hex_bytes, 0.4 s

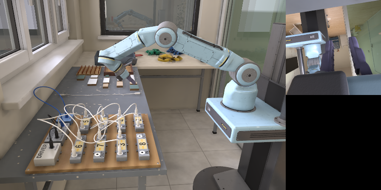R -44 389 1162, 69 71 16, -24 1 97, 25. Camera 500, 1 37 93, 100 -2 0

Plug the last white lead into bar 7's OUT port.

894AE8A6E7AA5847BAA55
